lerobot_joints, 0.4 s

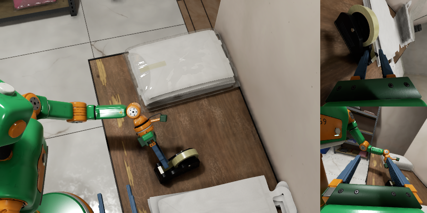R joints 49 42 -36 74 -39 91 -88, 357 -69 281, -24 97 -7, 95 25 16, 80. L joints 32 18 -7 63 -109 63 1, 523 103 83, 51 -69 -52, -3 -61 79, 30. Torso joints 756. Camera 451 -440 1567, 3 46 -89, 100 0 3
{"right_j1.pos": 48.8, "right_j2.pos": 42.0, "right_j3.pos": -36.0, "right_j4.pos": 73.7, "right_j5.pos": -39.3, "right_j6.pos": 91.3, "right_j7.pos": -88.3, "right_grip.pos": 100, "left_j1.pos": 32.4, "left_j2.pos": 17.7, "left_j3.pos": -7.2, "left_j4.pos": 63.2, "left_j5.pos": -109.4, "left_j6.pos": 63.2, "left_j7.pos": 1.1, "left_grip.pos": 38, "t1.pos": 755.9}

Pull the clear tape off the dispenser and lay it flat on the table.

{"right_j1.pos": 48.7, "right_j2.pos": 42.0, "right_j3.pos": -36.0, "right_j4.pos": 73.7, "right_j5.pos": -39.3, "right_j6.pos": 91.3, "right_j7.pos": -88.3, "right_grip.pos": 100, "left_j1.pos": 35.7, "left_j2.pos": 14.6, "left_j3.pos": -8.6, "left_j4.pos": 55.5, "left_j5.pos": -109.8, "left_j6.pos": 60.1, "left_j7.pos": -2.6, "left_grip.pos": 37, "t1.pos": 755.9}
